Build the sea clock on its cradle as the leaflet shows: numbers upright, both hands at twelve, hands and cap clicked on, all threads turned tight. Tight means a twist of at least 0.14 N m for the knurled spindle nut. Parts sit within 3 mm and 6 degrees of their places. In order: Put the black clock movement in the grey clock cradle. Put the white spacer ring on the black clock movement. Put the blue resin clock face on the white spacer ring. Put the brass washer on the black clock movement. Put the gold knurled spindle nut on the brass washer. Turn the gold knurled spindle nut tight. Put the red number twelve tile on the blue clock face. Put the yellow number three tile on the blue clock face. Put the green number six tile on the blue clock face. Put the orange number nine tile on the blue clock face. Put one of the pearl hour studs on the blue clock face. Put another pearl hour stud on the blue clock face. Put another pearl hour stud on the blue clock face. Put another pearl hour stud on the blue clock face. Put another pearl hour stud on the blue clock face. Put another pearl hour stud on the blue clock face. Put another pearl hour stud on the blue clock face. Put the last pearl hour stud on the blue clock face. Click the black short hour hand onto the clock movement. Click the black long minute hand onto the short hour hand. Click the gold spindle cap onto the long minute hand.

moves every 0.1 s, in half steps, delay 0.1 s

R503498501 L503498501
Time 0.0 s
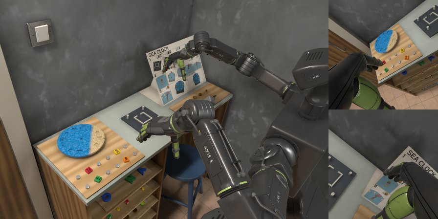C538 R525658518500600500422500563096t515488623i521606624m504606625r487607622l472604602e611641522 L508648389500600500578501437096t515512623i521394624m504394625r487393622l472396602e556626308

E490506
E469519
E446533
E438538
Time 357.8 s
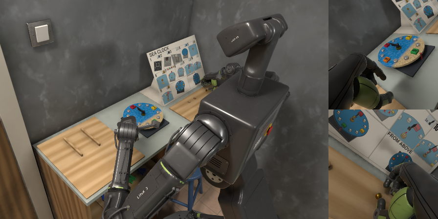C538 R583715578494600504426493567013t517528606i518567608m506544574r490540566l479539559e647665499 L484695449517594531530525408014t515474624i515432625m506457574r490459566l478461560e481680339

R500510497
hold
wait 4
R497496497
hold
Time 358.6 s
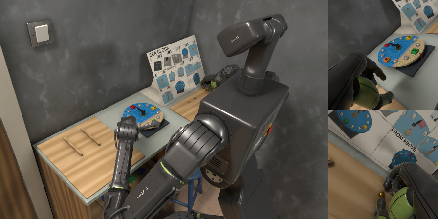C538 R584717578495600504426494567013t517528606i518567608m506544574r490540566l479539559e647666499 L484695449517594531530525408014t515474624i515432625m506457574r490459566l478461560e481680339

hold
hold
Rt500505500i500495500
hold
Ri500494500
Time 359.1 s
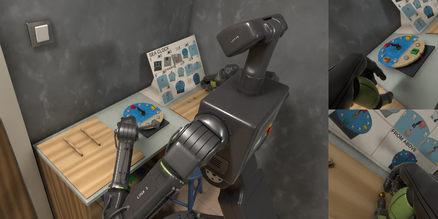C538 R583717578495600504426494567009t517530606i518564608m506544574r490540566l479539559e647666499 L484695449517594531530525408014t515474624i515432625m506457574r490459566l478461560e481680339

Ri500494500
Rt500501500i500494500
Rt500501500i501494499
Rt500503500i501494499
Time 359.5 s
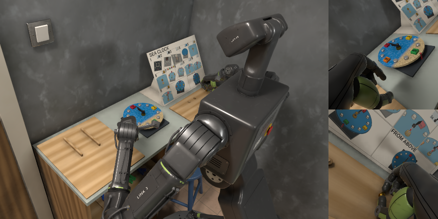C538 R583717578495600504426494567003t517533606i518558609m506544574r490540566l479539559e647666499 L484695449517594531530525408014t515474624i515432625m506457574r490459566l478461560e481680339

Rt500503500i501494499
Rt500500499i500498499
Rt501502498i501497498m500500498r500500498l500501498
R500488497m500500497r500500497l501500497
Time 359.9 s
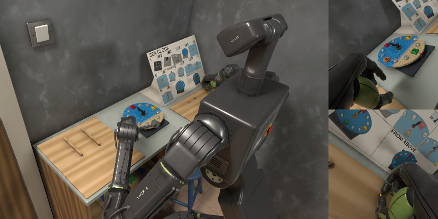C538 R583716578495600504426494567002t517533607i519555609m506544574r490540566l479539559e647666499 L484695449517594531530525408014t515474624i515432625m506457574r490459566l478461560e481680339

R500466497t501504498i501496498m500500497l501500497
R492444494500498500500i500496498m500500497r500500497l501500498
R481432485500490500500
R464440468500482500500m500500497r500501498l500501499
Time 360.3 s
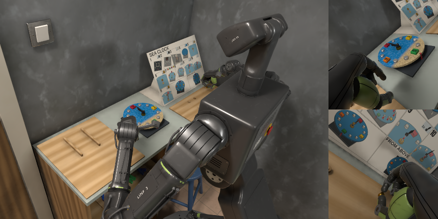C538 R582709577495600504425494566001t518534607i519556609m506544570r490540562l479539556e648663500 L484695449517594531530525408014t515474624i515432625m506457574r490459566l478461560e481680339

R442460450501472498500
R427476438500466497500
R419486431498464499500r500501498l500501499
R416490429498462499500
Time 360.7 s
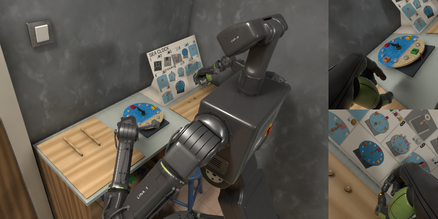C538 R571701568496600504415495552001t518534607i518556609m506544568r490541561l479540555e648660503 L484695449517594531530525408014t515474624i515432625m506457574r490459566l478461560e481680339

R418492430500462500500
R418490430500462500500
R417492427500464500500
R417490427501464498500
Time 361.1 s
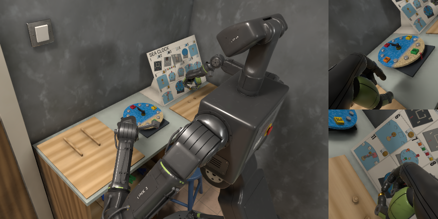C538 R551700551497600502403496522001t518534607i518556609m506544568r490542560l479541554e642659508 L484695449517594530530525408014t515474624i515432625m506457574r490459566l478461560e481680339

R417490427500462497500
R416490429498462499500
R418492430500464500500
R419492428500464500500
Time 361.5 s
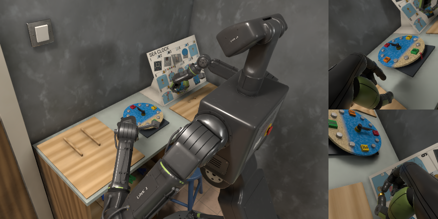C538 R533699536498600501400498494001t518534607i518556609m506544568r490542560l479541554e628664513 L484695449517594530530525408014t515474624i515432625m506457574r490459566l478461560e481680339

R419490428498462499500t499503498
R419490428498462499500
R419492428500464500500
R419492428501464498500
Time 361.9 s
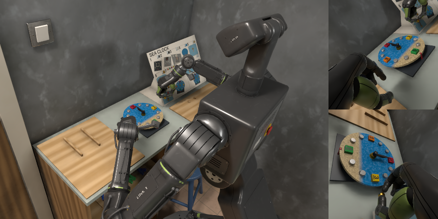C538 R515697521499600500406499467001t517534607i518556609m506544568r490542560l479541554e609670515 L484695449517594531530525408014t515474624i515432625m506457574r490459566l478461560e481680339

R419490428501464498500
R424492432500468500500
R430498437500474500500
R445508450500482500500
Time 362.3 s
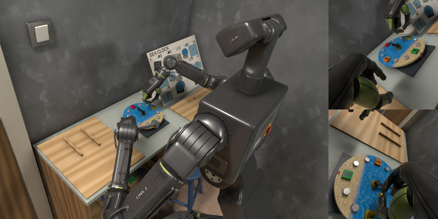C538 R497696507500600500417500444001t517534607i518556609m506544568r490542560l479541554e588671514 L484695449517594531530525408014t515474624i515432625m506457574r490459566l478461560e481680339

R467522471
R486522486
R497512495
hold
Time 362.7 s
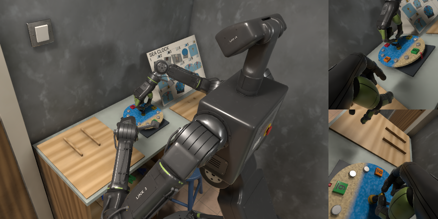C538 R491700501501600500420501439001t517534607i518556609m506544568r490542560l479541554e579672511 L484695449517594531530525408014t515474624i515432625m506457574r490459566l478461560e481680339

R503498500
hold
R504498501496500505500
R505500504490500510500
R505504504490500510500
